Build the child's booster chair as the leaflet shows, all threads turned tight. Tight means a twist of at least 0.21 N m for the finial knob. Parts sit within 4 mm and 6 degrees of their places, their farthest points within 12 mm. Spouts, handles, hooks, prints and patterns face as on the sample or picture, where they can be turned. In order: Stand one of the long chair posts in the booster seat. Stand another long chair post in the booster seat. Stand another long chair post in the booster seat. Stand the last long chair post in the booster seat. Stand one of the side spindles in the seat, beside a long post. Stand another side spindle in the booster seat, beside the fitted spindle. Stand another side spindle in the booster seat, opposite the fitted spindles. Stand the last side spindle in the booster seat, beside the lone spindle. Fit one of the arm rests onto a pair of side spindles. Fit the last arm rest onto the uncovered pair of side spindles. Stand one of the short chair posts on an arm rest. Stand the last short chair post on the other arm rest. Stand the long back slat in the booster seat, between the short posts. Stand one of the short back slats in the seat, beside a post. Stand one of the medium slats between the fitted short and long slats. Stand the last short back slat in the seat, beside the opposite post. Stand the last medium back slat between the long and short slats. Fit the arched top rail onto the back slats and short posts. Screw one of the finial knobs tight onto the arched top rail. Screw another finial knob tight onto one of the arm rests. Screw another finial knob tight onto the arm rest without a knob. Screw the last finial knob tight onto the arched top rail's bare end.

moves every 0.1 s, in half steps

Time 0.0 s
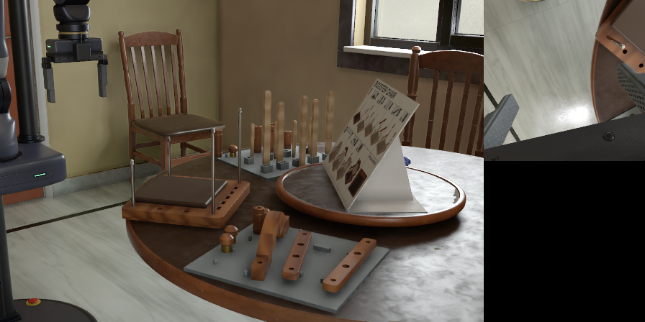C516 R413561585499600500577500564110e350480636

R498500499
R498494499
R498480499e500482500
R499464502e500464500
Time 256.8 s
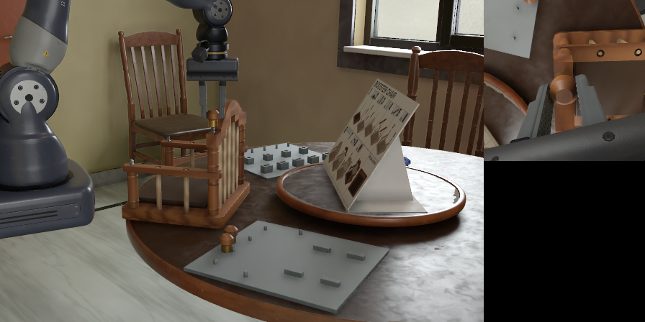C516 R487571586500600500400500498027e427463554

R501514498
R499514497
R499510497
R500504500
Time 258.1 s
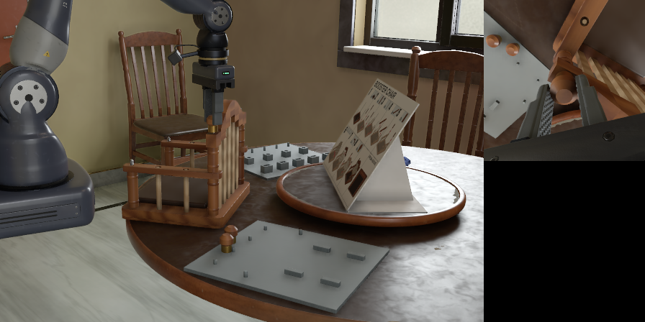C516 R487574586499600500455500590027e428464554

R498500499500608500500
R500500500500608500500
R500500500500606500500
R500500500500606500500
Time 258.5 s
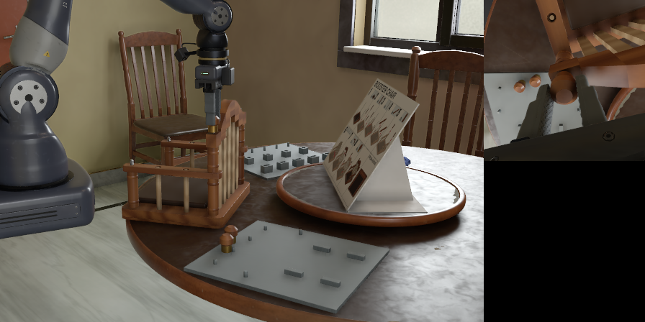C516 R487574586500600500534500594027e428464554

R500500500500606500500
R500500500500608500500
R500500500500606500500
R500500500500606500500
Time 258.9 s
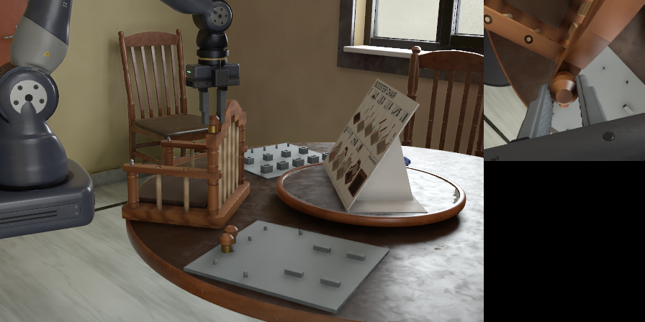C516 R487574586500600499591501541027e428464554

R500500500500606500500
R500500500500606500500
R500500500500606500500
R500500500500608500500
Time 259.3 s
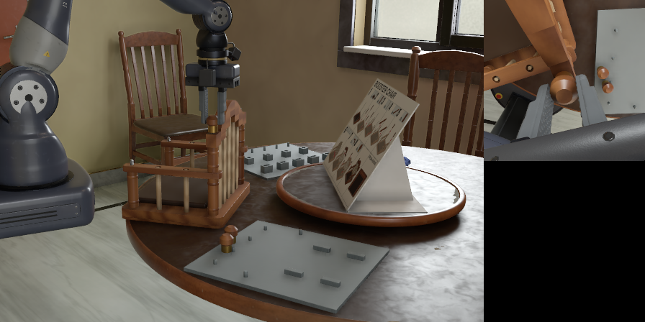C516 R487574586500600499593500463027e428464554

R500500500500600500510
R500500500500562500508
hold
R500498500
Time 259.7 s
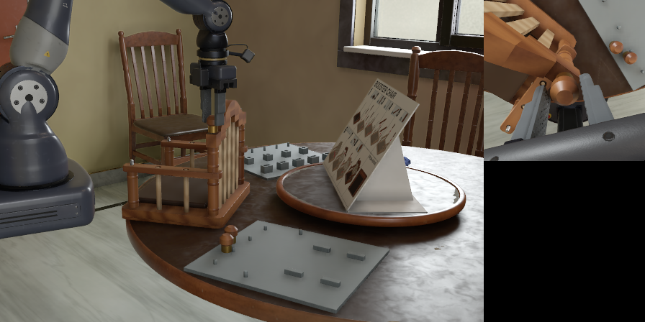C516 R487574586499600499565500424035e428464554

hold
hold
hold
R499500497500454500500
R499500497500408500500
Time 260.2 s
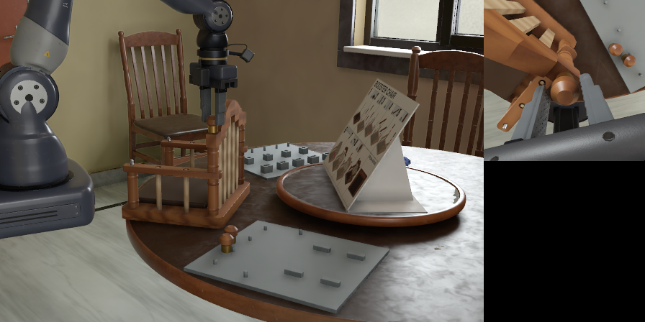C516 R487574586499600499575500434035e428464555

R498500499500390500500
R500498500502390501500
R500498500502388501500
R499500497500390500500
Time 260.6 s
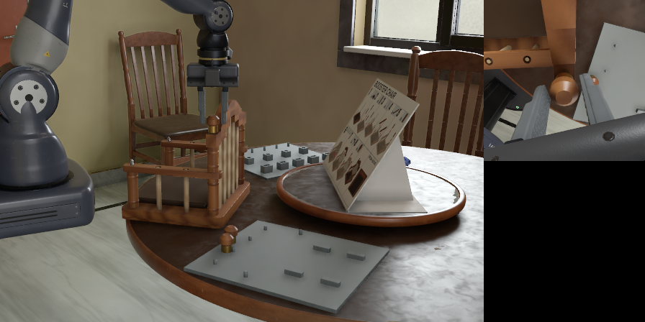C516 R487574586499600500599501510035e428464554

R499500497500390500500
R498498499500388500500
R500498500500388500500
R500500500500390500500
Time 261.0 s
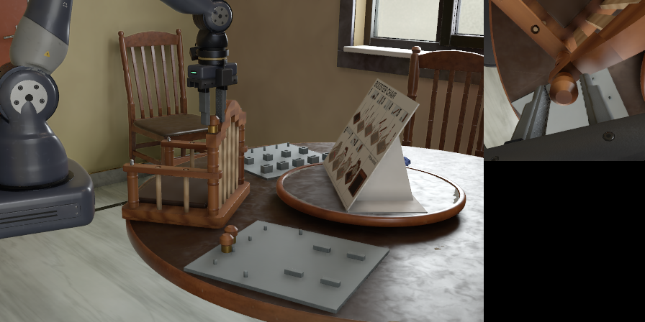C516 R487574586499600499559501581035e428464554

R499500497500390500500
R499500497500390500500
R499498497500390500500
R500498500500388500500
